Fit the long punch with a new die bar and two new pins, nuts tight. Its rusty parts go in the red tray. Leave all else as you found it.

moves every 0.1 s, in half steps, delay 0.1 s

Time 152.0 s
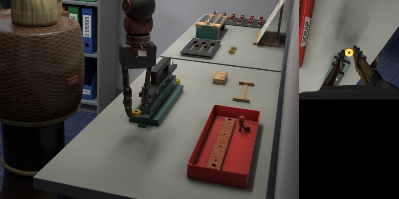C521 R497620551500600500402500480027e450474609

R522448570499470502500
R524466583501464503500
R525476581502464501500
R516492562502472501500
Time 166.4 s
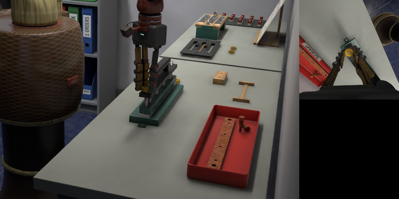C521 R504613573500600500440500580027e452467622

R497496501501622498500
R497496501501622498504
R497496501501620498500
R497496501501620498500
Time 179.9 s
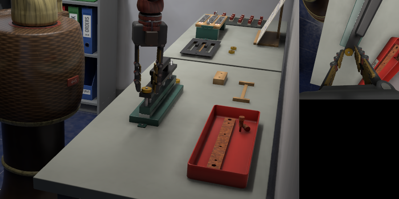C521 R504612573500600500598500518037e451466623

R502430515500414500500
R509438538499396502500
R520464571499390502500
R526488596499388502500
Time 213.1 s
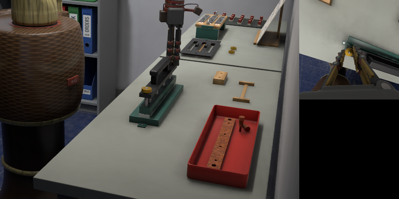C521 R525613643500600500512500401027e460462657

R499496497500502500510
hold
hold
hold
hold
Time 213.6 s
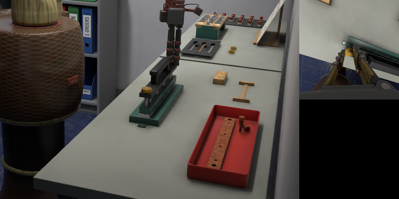C521 R525613643500600500511500401028e461462657

hold
R496494501500498500500
R496474501500480500500
R496452499500456500500
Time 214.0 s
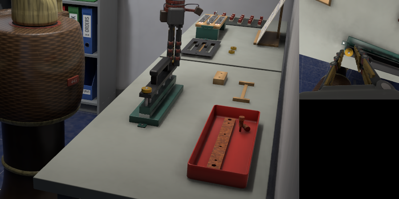C521 R525613643500600500511500401037e460462657

R494432486500428500500
R487428467500406500505
R480450437500398500500
R473480414499398502500
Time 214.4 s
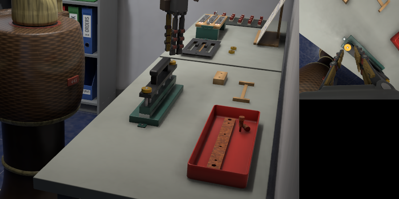C521 R524601640500600500556500417037e453456657

R468496400499400502500
R469498398497402501500
R465498397497400501500
R465498397497398501500
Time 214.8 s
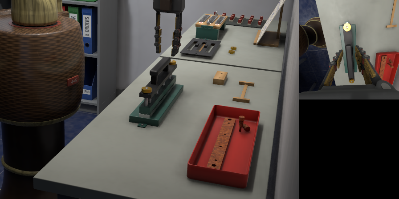C521 R519599620500600501597500477042e449455649

R466498395498396499500
R466498395498396499500
R464498394497396501500
R466498393496398501500
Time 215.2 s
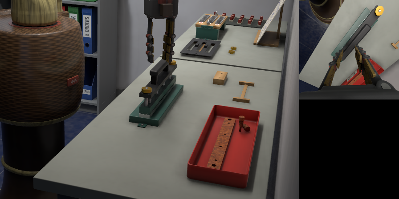C521 R512599598501600501587499550042e448457639

R467506397496400501500
R469516404497406501500
R479540433497434501500
R491562468497468501476
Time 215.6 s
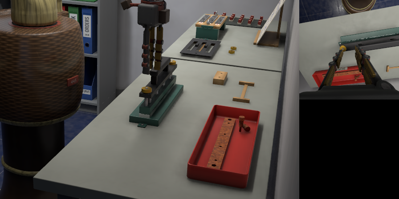C521 R505601577500600501532499595042e447460628

R495560494497490501500
R499540504
R498516506
hold
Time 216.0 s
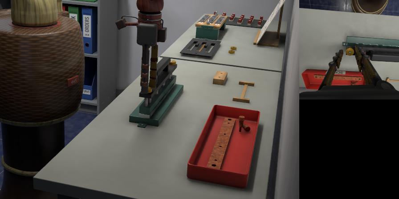C521 R504612572499600501518500598042e451467622

R499496502
hold
Re509498492
hold
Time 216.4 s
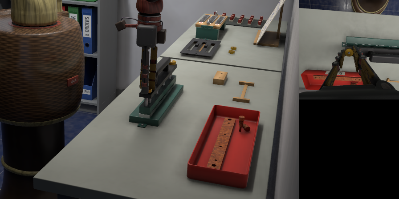C521 R504613573500600500518500598028e451467622

hold
hold
R500498500
R500498500499508497500
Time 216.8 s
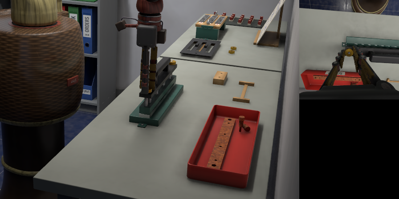C521 R504613573499600500518500598028e452467622

R500498500499548497500
R500498500501594498500
R500498500501616498500
R498498499501622498500
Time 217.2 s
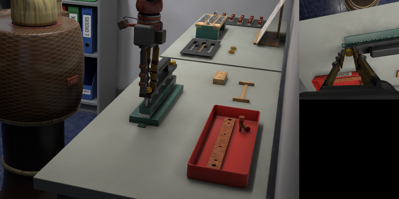C521 R504613573500600500549500587028e452467622

R498498499501622498500
R498498499501622498500
R498498499501622498500
R498498499501622498500
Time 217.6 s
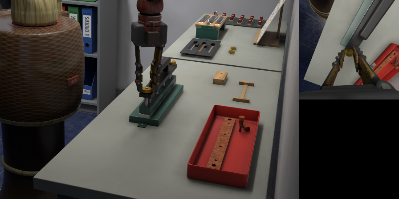C521 R504613573499600500598501518028e452467622

R496498499501624498500
R496498499499624497500
R496498499498624499500
R497498501501624498500
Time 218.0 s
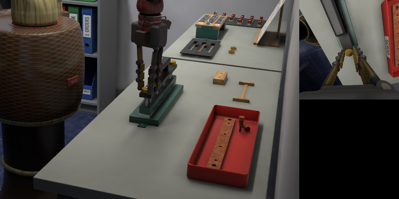C521 R504613572500600500577500436027e451467622

R498498499501624498500
R494498498500620500500
R494498500500600500500
R498496499500576500500
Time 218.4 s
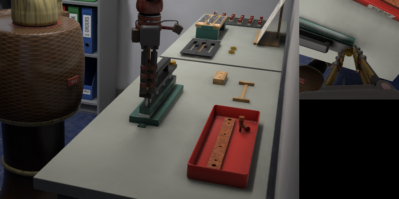C521 R504613573500600500500500400028e451467622

R498496499500552500500
R496496499500536500500
R496498501500520500500
hold
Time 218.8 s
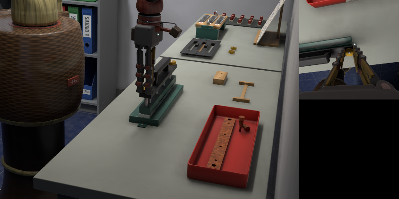C521 R504613573501600500459500409027e451467622

hold
R497496501500500500500
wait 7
R497496501500500500510
hold
hold
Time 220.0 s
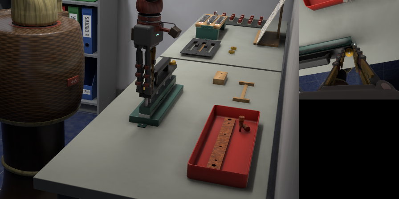C521 R504613572501600500457501410027e451467622

hold
hold
hold
hold
R497484501
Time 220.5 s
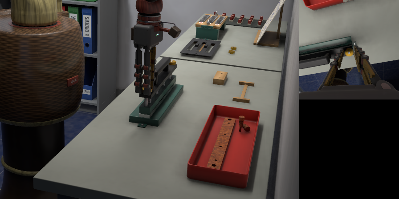C521 R504613572501600500456501410037e451467622

R496462501499500502540
R486434504499500502540
R472412510500500500540
R448410517500500500540
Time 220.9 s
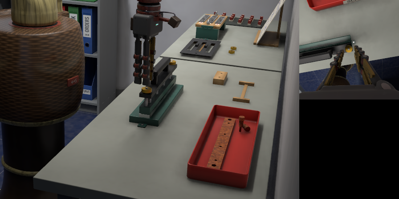C521 R503604573500600500457500410037e448463625

R428422523500500500540
R414438526502500501540
R413446525
R426458521
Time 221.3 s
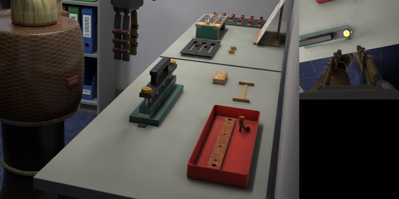C521 R487588578501600500457500410059e434451635

R445470516
R467482511
R488490505499500502500
hold
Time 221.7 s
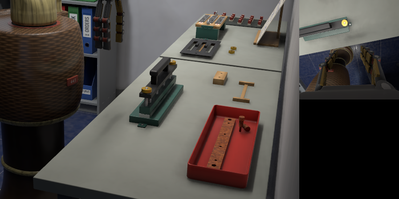C521 R478583580501600500456500410079e425447642

hold
R497498501
hold
hold
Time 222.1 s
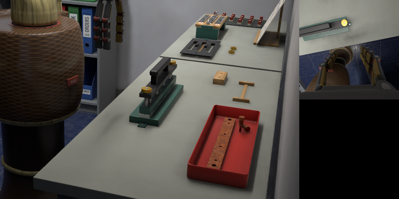C521 R478583580500600500456500410079e425446642

R497496503
hold
hold
hold
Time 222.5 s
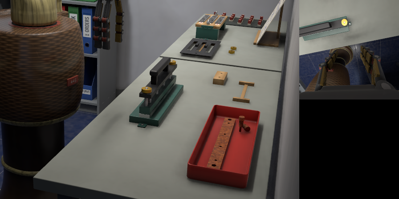C521 R477583581500600500456500410079e425446643

hold
hold
hold
hold
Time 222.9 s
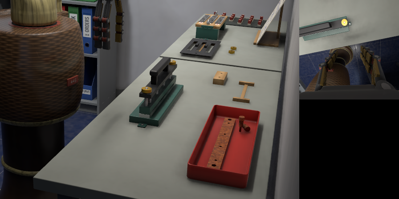C521 R477583580500600500456500410079e425446643

hold
hold
hold
hold
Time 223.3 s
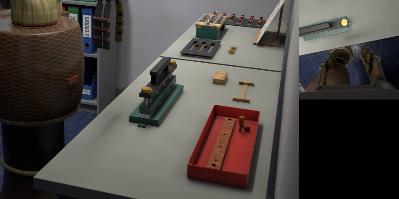C521 R477583580500600500456500410079e425446643

done
